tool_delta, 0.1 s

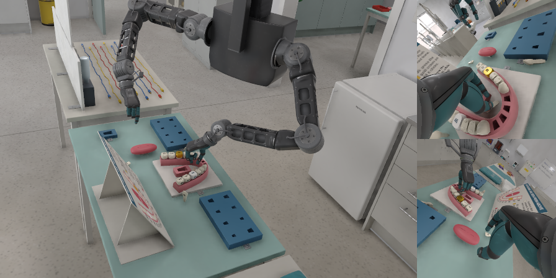R -252 910 1500, 0 100 0, 43 0 -90, 29, tips 15 16 124, 15 77 126, 7 44 74, -10 40 66. L 34 1022 1358, 2 100 -1, 99 -2 -15, 4, tips 15 -33 124, 16 -61 125, 6 -44 74, -10 -40 66. Base. Camera 1082, 5 55 83, 100 -9 0

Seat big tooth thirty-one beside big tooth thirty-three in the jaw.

R500500500500500500499t500500500i500501500m500500500r500500500 L500500505500500499499t500500500i500500500m500500500r500500500
